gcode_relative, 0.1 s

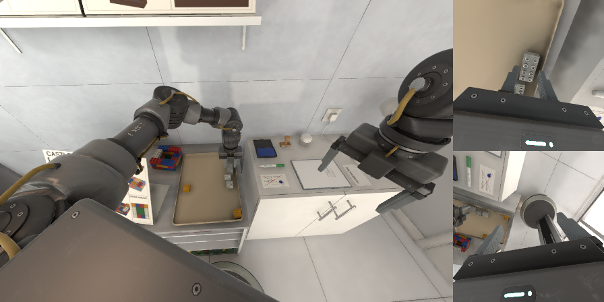R 381 -146 404, 0 0 -100, -51 -86 0, 110. L 588 209 49, 0 0 -100, 42 -91 0, 38. Base. Camera 124 31 686, 63 27 -73, 39 -92 0

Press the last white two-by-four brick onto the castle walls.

T2 G91 G1 X-0.3 Y0.7 Z-2.3 A0.0 B0.0 C0.0 S36.8
